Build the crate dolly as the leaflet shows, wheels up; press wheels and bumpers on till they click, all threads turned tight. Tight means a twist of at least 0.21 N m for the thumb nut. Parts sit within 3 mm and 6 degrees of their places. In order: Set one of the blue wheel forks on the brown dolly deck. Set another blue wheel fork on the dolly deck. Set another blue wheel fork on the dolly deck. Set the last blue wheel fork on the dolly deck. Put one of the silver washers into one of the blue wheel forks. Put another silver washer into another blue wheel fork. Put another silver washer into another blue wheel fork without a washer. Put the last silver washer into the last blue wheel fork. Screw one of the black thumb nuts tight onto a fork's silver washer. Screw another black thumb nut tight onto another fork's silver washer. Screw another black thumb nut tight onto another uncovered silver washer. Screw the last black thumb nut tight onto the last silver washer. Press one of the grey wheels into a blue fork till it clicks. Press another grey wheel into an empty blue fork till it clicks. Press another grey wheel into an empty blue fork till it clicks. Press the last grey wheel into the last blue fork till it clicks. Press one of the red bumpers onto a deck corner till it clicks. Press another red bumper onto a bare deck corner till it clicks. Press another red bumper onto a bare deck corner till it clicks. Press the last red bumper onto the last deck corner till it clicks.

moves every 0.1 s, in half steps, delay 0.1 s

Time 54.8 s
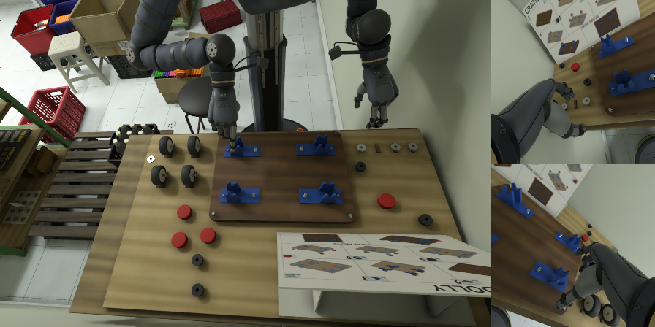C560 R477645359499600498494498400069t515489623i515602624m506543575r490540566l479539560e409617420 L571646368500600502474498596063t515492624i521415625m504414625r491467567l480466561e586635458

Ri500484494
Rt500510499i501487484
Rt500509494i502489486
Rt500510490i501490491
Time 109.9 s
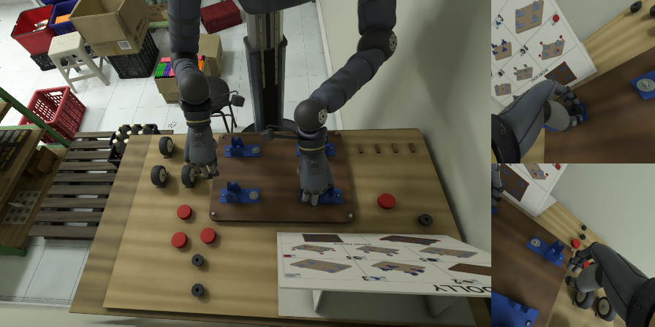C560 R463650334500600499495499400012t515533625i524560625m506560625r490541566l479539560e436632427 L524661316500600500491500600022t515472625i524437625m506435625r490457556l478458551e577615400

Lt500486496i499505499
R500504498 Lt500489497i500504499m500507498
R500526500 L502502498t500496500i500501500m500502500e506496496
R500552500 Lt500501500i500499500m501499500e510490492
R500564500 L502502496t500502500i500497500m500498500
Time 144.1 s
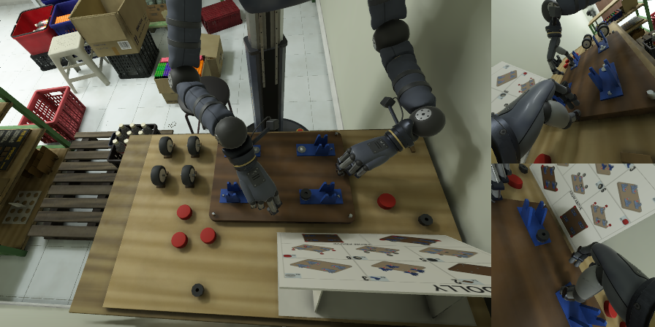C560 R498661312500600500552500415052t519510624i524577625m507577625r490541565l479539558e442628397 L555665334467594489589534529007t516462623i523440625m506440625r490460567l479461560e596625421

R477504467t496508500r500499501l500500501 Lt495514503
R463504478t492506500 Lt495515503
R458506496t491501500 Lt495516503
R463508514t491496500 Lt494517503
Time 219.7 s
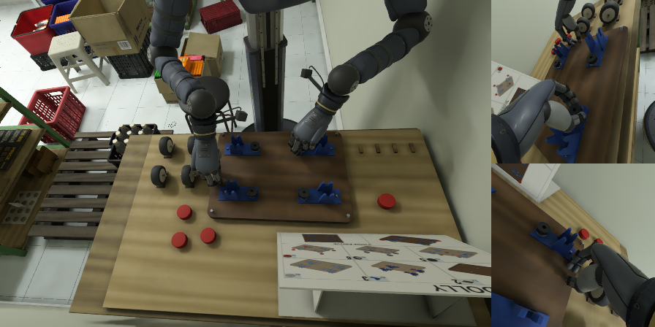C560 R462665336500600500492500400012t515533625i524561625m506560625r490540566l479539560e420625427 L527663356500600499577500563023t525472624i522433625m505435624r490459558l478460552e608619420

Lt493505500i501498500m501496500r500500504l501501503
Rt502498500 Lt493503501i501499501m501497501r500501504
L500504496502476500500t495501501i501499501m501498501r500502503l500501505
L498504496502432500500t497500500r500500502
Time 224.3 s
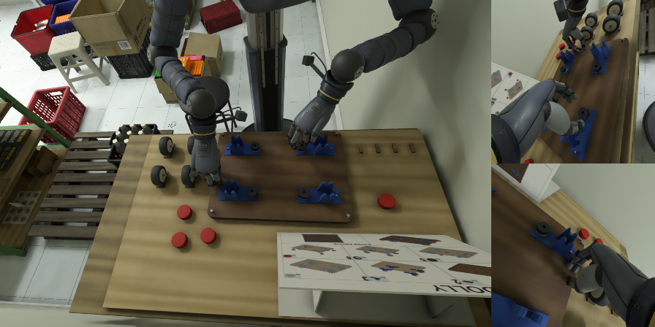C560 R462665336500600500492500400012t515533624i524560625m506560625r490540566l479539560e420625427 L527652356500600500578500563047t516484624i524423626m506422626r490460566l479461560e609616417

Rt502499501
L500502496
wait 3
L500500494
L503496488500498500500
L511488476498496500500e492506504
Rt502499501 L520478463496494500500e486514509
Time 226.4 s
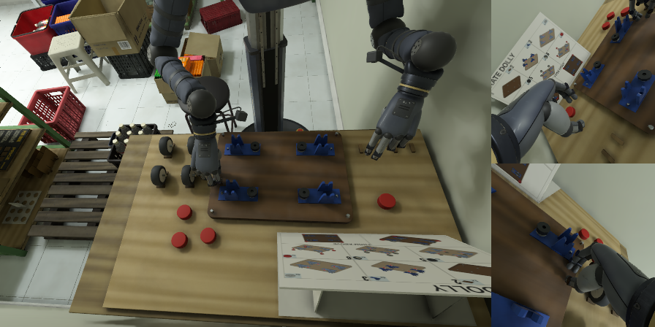C560 R462665336500600500492500400011t515534625i524560625m506560625r490540566l479539560e420625427 L573640339500600499550501587047t516484624i524423626m506422626r490460566l479461560e596628428

L518506501e494504504
Le498502500
hold
L498502494502500500500
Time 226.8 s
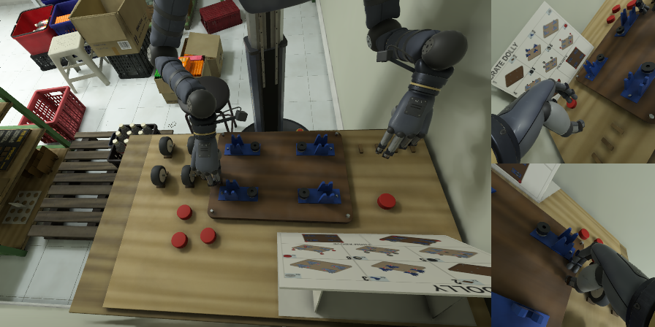C560 R462665336500600500492500400011t515534625i524560625m506560625r490540566l479539560e420625427 L576640339500600499549501587047t516484624i524423626m506422626r490460566l479461560e595628429

hold
R498514500t502491500i500506500m500507500
R498488500t502481499i500515500m500515500
R490458500t502468499i500522500m500522500
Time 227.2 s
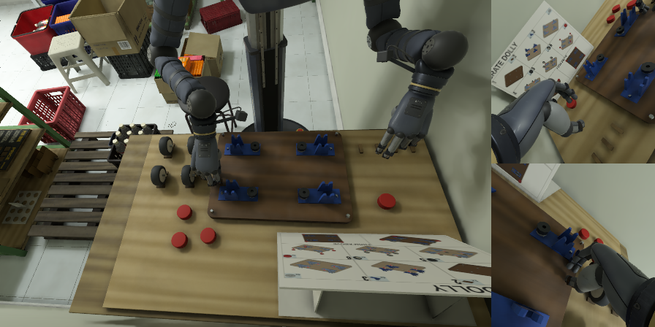C560 R462665336500600501492501400017t516531624i524564625m506564625r490540566l479539560e420625427 L576640339500600500549500587047t516484624i524423626m506422626r490460566l479461560e595628428

R470430501t500471499i500525500m500525500
R448430506500498500500t498482500i500519500m500519500
R424452509t498494500e439452515
R416478508500498500500
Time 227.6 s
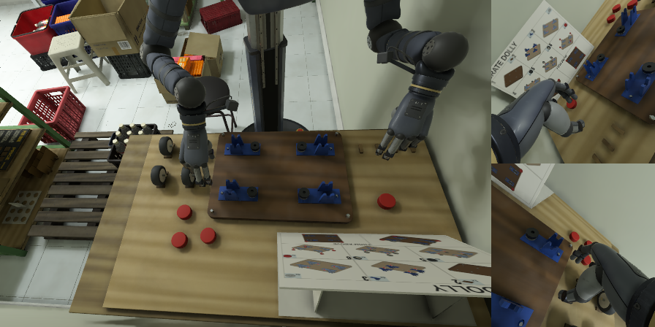C560 R451651337500600500493500400079t515499624i524593625m506593625r490540566l479539560e410618428 L576640339500600500549500587047t516484624i524423626m506422626r490460566l479461560e595628428

R424500505
R444510502
R474508501
hold
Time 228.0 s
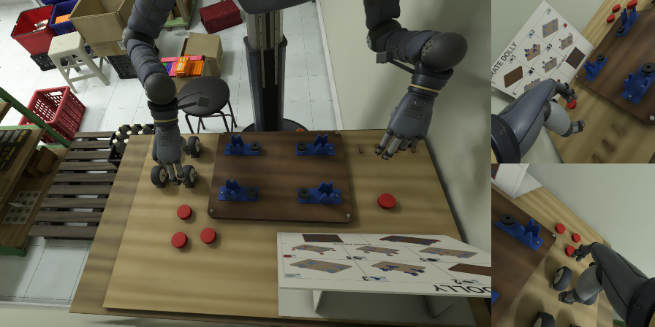C560 R439652337500600501493501400079t515500624i524594625m506594625r490540566l479539560e404612433 L575640339500600500549500587047t516484624i524423626m506422626r490460566l479461560e595628428

hold
R500500500
R500506500
R500524502500498500500
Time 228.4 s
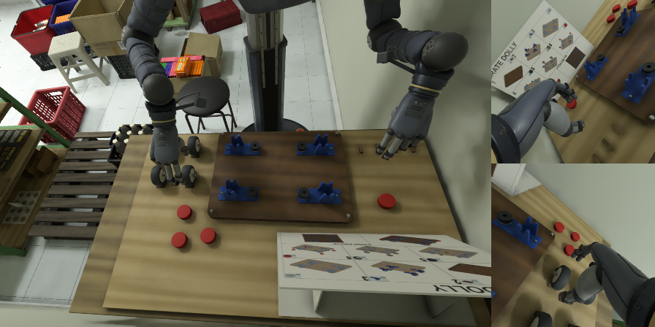C560 R439652337500600500493500400079t515500624i524594625m506594625r490540566l479539560e404613433 L576640339500600500549500587047t516484624i524423626m506422626r490460566l479461560e595628428

R500536502
R500540502
R502536502
R500528500
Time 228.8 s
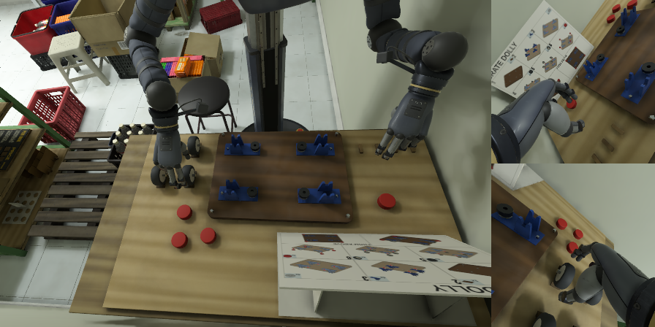C560 R439660338500600501494501400079t515500624i524594625m506594625r490540566l479539560e407614435 L576640339500600500549500587047t516484624i524423626m506422626r490460566l479461560e595628428

R500518500498500500500
R500510502
R500506500
hold
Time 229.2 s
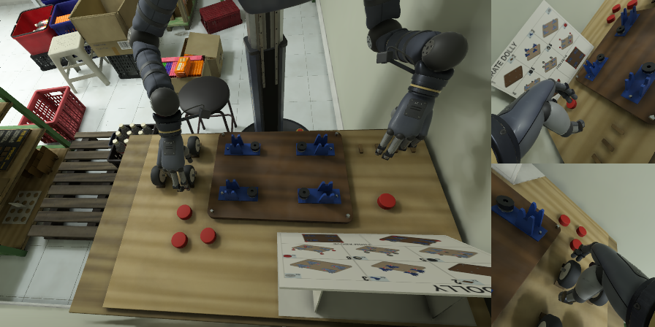C560 R439663338500600500494500400079t515500624i524594625m506594625r490540566l479539560e408615436 L576640339500600500549500587047t516484624i524423626m506422626r490460566l479461560e595628428

hold
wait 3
R500498502
hold
hold
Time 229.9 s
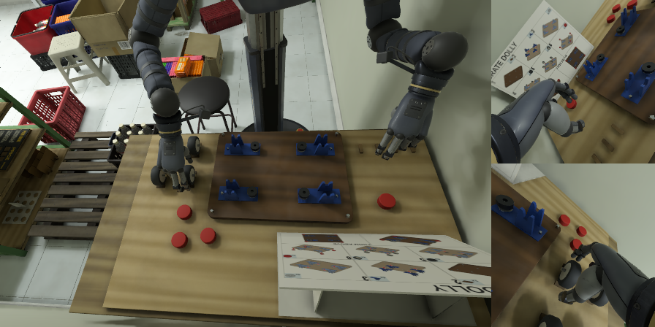C560 R439663338500600500494500400079t515500624i524594625m506594625r490540566l479539560e408615436 L576640339500600500549500587047t516484624i524423626m506422626r490460566l479461560e595628428

Rt500504500i500497500m500497500
Rt500506500i500495500m500495500
Rt500506500i500495500m500495500
Rt500506500i500495500m500495500
Rt500506500i500495500m500495500
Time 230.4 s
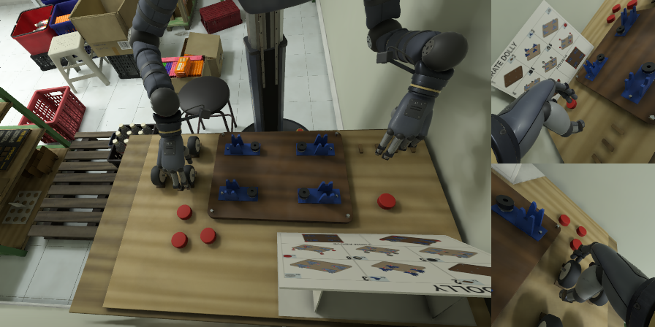C560 R439663338500600500494500400067t515506624i524588625m506588625r490540566l479539560e408615436 L576640339500600500549500587047t516484624i524423626m506422626r490460566l479461560e595628428

Rt500505500i500495500m500495500
Rt500505500i500495500m500495500
Rt500505500i500497500m500498500
Rt501529496i499487499m500487498r500500498l500500498
Rt504550485i498476496m499477494r500500497
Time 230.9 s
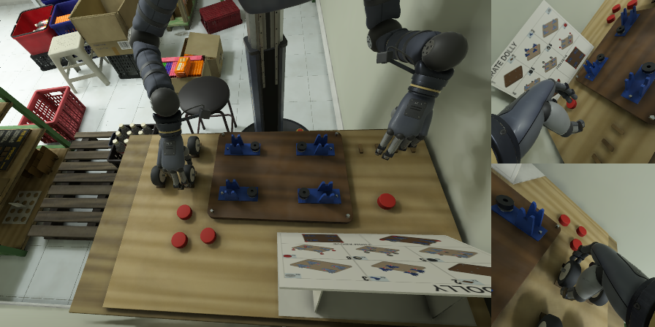C560 R439663338500600500494500400059t515510624i524584625m506584625r490540566l479539560e408615436 L576640339500600500549500587047t516484624i524423626m506422626r490460566l479461560e595628428

Rt506558476i497469493m499471490r500500497l501500497
Rr500500497
Rt507558474i497466492m499468489r500500497l501501498
Rr500500497l500500498
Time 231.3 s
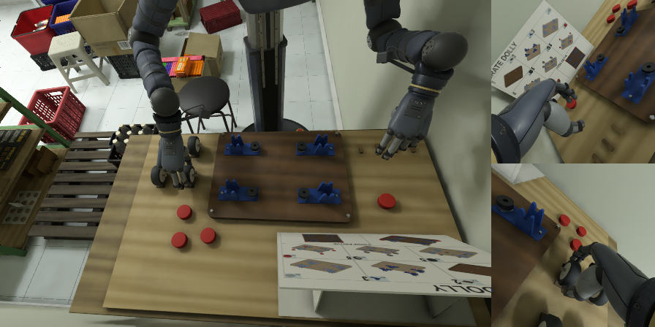C560 R439663338500600500494500400055t515513625i523583625m506583625r490540562l479540556e407615436 L576640339500600500549500587047t516484624i524423626m506422626r490460566l479461560e595628428

Rr500500497l500500498
R502500500
R506478502500498500500r500501497l500501498
R512450501500496500500
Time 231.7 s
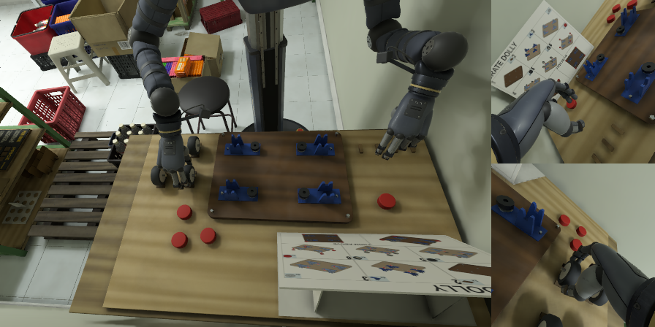C560 R440661338500600500495500400055t516513625i523583625m506583625r490540559l479540554e407615436 L576641339500600500549500587047t516484624i524423626m506422626r490460566l479461560e595628428

R534440507500484500500
R565444511500472500500t505557474r500501498l500501498
R581458513500466500500
R585468512500464500500
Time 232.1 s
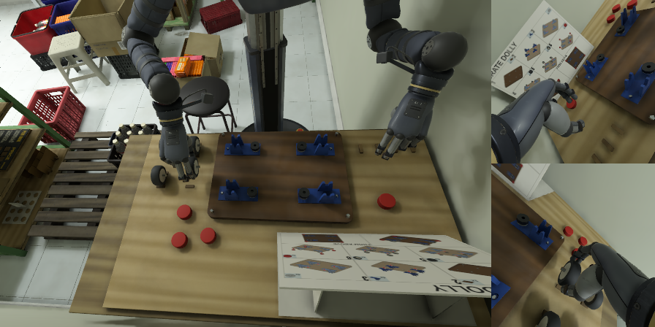C560 R450650339500600500509500400055t516513625i523583625m506583625r490541557l478541552e404612430 L576640339500600500549500587047t516484624i524423626m506422626r490460566l479461560e595628428

R585476514500462500500r499502499
R585480514500462500500
R585486514500464500500
R585488514500464498500
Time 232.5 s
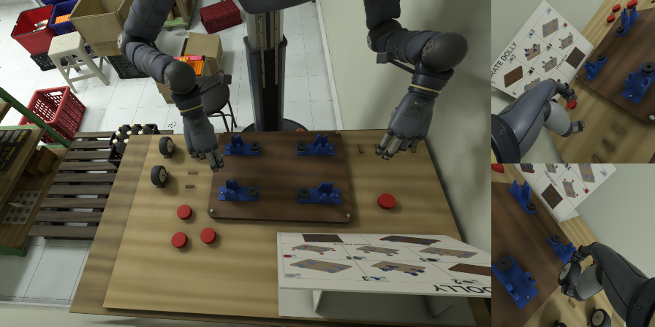C560 R468645343499600500537500407055t515513625i523583625m506583625r490543556l478541551e405613421 L576640339500600500549500587047t516484624i524423626m506422626r490460566l479461560e595628428

R585488514502462498500
R585488514502462500500
R585492512500464500500
R585494514500464498500
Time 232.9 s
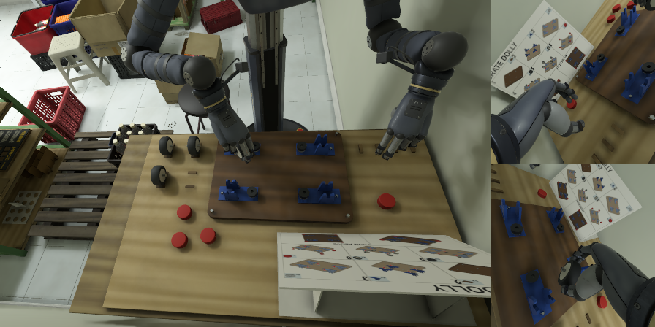C560 R487643346499600500562501421055t515513625i523583625m506583625r490543556l478541551e411616410 L576640339500600500549500587047t516484624i524423626m506422626r490460566l479461560e595628428

R585494514500464498500
R583494514500464498500
R583494514500462498500
R585496514500462500500
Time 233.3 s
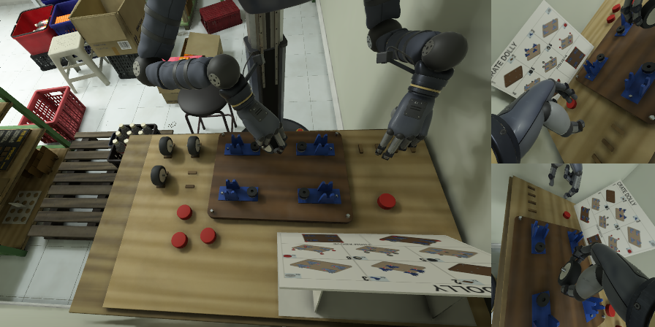C560 R506642349500600500581500442055t515513625i523583625m506583625r490543556l478541551e422620399 L576640339500600500549500587047t516484624i524423626m506422626r490460566l479461560e595628428

R585498514500464500500
R585498514500464498500
R585498514500464498500
R583500514500464500500
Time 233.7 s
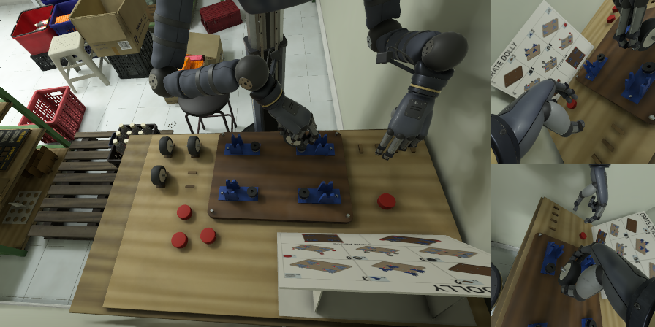C560 R525642352500600500594500467055t515513625i523583625m506583625r490543556l478541551e436622389 L576641339500600500549500587047t516484624i524423626m506422626r490460566l479461560e595628428

R577504513500466500500
R569508511500470498500
R544506508500482498500
R516500503
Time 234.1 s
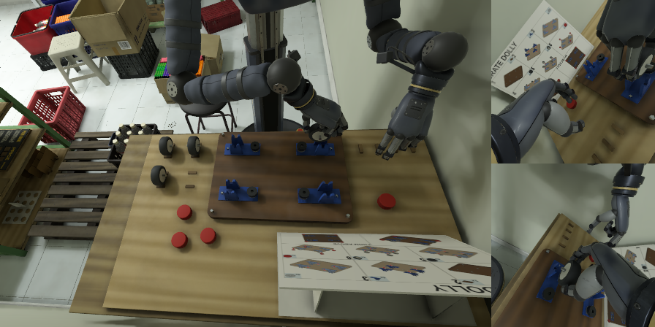C560 R541643355500600500600500491055t515513625i523583625m506583625r490543556l478541551e448621382 L576641339500600500549500587047t516484624i524423626m506422626r490460566l479461560e595628428

hold
hold
hold
hold
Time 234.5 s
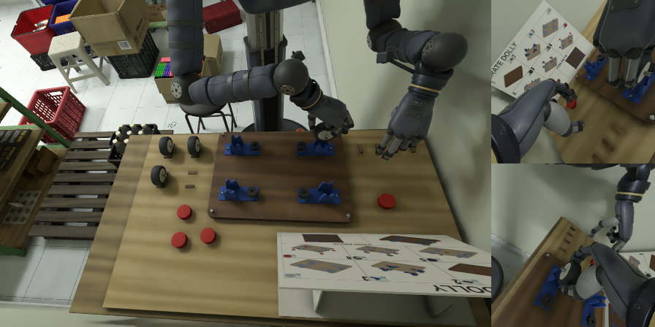C560 R541643355500600499600500491055t515513625i523583625m506583625r490543556l478541551e448621382 L575640339500600500549500587047t516484624i524423626m506422626r490460566l479461560e595628428

R500500500500498500500
R500502498502498500500
R498504498
R498508500t504557474i499467492m500469490
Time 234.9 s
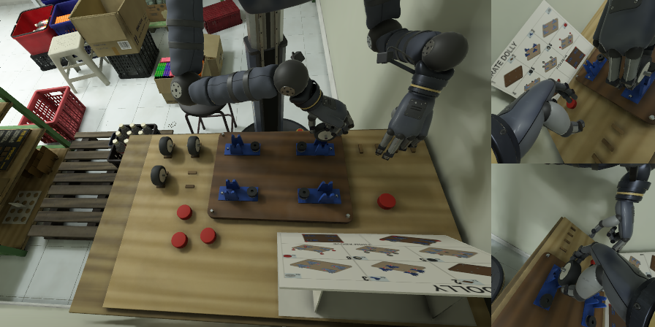C560 R541644355500600500600500492055t515513625i523583625m506583625r490543556l478541551e448621382 L576641339500600500549500587047t516484624i524423626m506422626r490460566l479461560e595628428

R500510500
R500510500
R500512500
R498516500t510558474i496469493
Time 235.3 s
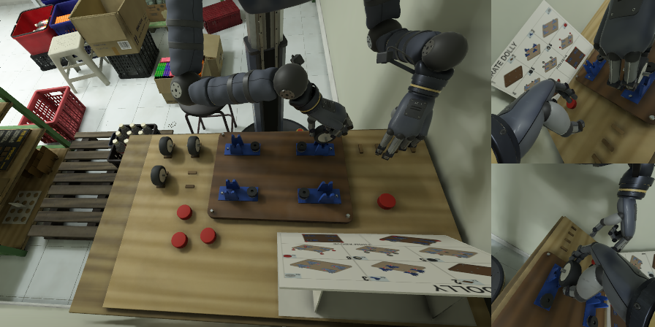C560 R541645355500600500600500492055t510513624i526581625m508583625r490543556l478541551e448621383 L576640339500600500549500587047t516484624i524423626m506422626r490460566l479461560e595628428

R500498500
R498498498t512558474
hold
hold
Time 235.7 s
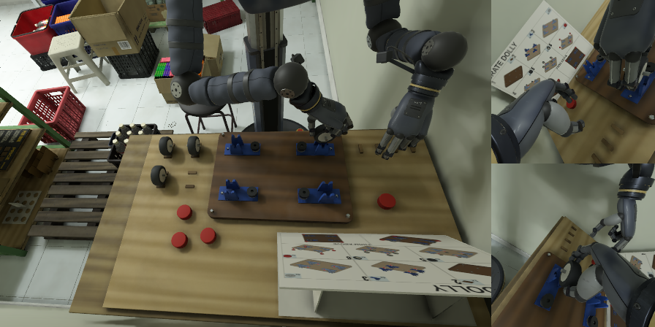C560 R541645355500600500600500492055t511512624i525582625m508583625r490543556l478541551e448621383 L576641339500600500549500587047t516484624i524423626m506422626r490460566l479461560e595628428

Rt512558474
hold
R500498500
R500492498
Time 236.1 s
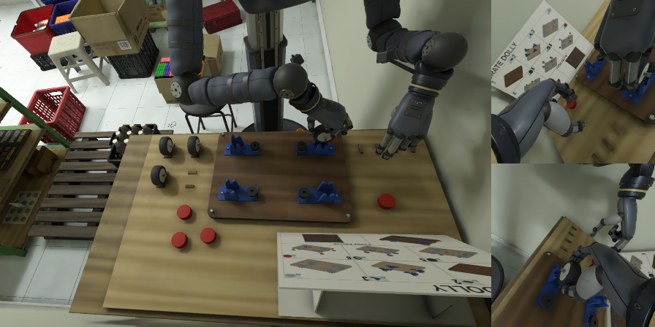C560 R541645355500600500600500492055t515512624i525582625m508582625r490543556l478541551e447621383 L576640339500600500549500587047t516484624i524423626m506422626r490460566l479461560e595628428

R500486500
hold
hold
R500498500
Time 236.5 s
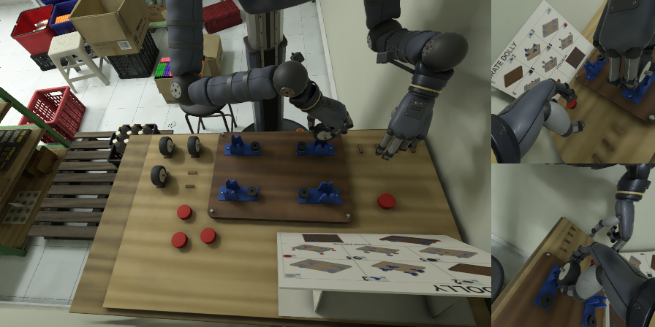C560 R541643355500600500600500492055t516512624i525582625m507582625r490543556l478541551e448621382 L576640339500600500549500587047t516484624i524423626m506422626r490460566l479461560e595628428

hold
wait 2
R502500500
R504502498498502500500
R504506498
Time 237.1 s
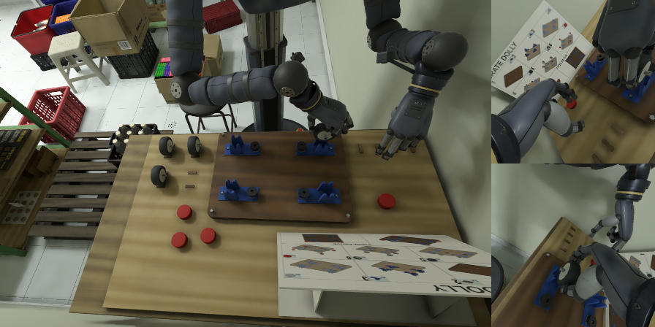C560 R542643354500600500600500491055t516512624i525582625m507582625r490543556l478541551e448621382 L576640339500600500549500587047t516484624i524423626m506422626r490460566l479461560e595628428

R502510500498502500500
R500512500
R498510500
R498510500
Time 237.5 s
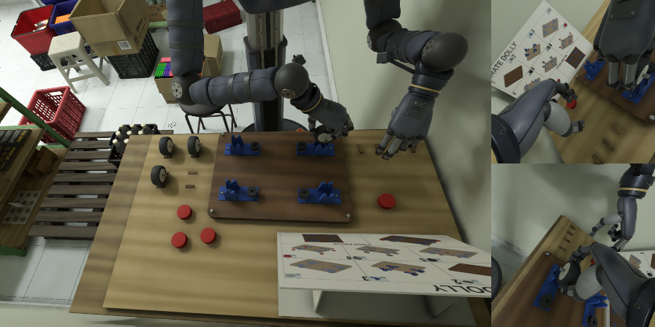C560 R542646354500600499600500491055t516512624i525582625m507582625r490543556l478541551e448622383 L576640339500600500549500587047t516484624i524423626m506422626r490460566l479461560e595628428

R500512502
R500510502
hold
R500500500
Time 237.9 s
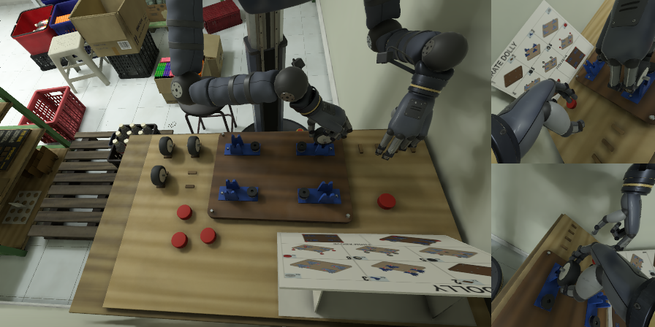C560 R542648354500600499600500491055t516512624i525582625m507582625r490543556l478541551e447622384 L576641339500600500549500587047t516484624i524423626m506422626r490460566l479461560e595628428

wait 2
R500510500
R500522500
R500526502
R500522500
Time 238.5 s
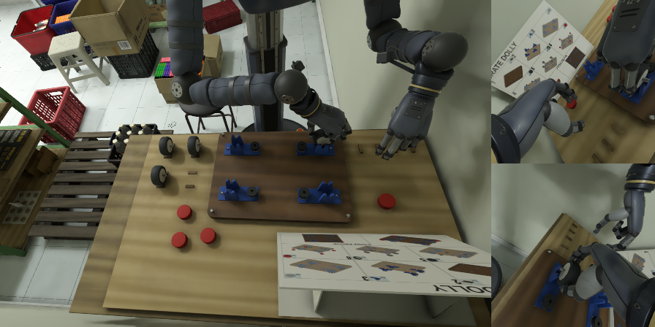C560 R542652354500600499600500491055t516512624i525582625m507582625r490543556l478541551e447623385 L576641339500600500549500587047t516484624i524423626m506422626r490460566l479461560e595628428

R500518500
R500518500
R500520500
R500520500
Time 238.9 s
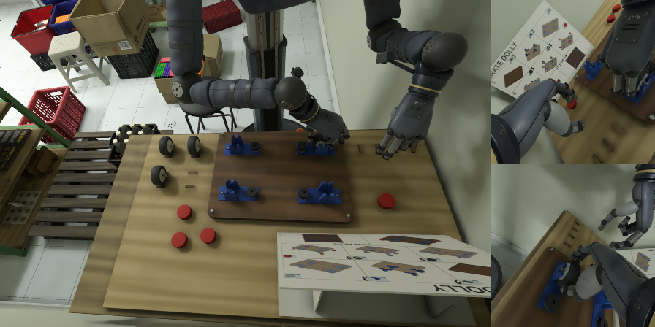C560 R542656354500600499600500491055t516512624i525582625m507582625r490543556l478541551e447623386 L576640339500600500549500587047t516484624i524423626m506422626r490460566l479461560e595628428

R500524502
R500532500
R498540500t505560474i496469492
R498546500
